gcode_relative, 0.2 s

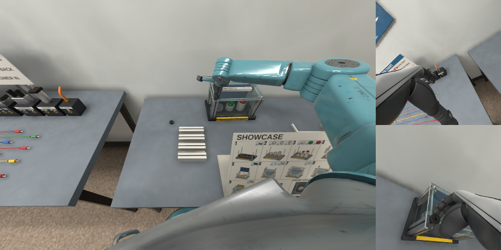R 576 -351 962, 0 0 -100, 73 -68 0, 25, tips 15 27 124, 24 67 125, 7 67 125. L 423 377 1213, 0 0 -100, -100 0 0, 96, tips 15 12 123, 21 -106 124, 4 -106 125. Base. Head -20 52. Camera 127 -26 1391, 58 -21 -79, -34 -94 0

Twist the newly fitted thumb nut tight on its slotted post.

T1 G91 G1 X0.0 Y0.0 Z0.0 A0.0 B0.0 C0.0 S6.4
T1 M100 (thumb) 1.3 22.7 -7.1
T1 M100 (index) -1.0 -10.7 -3.0
T1 M100 (middle) -1.0 -10.7 -4.0
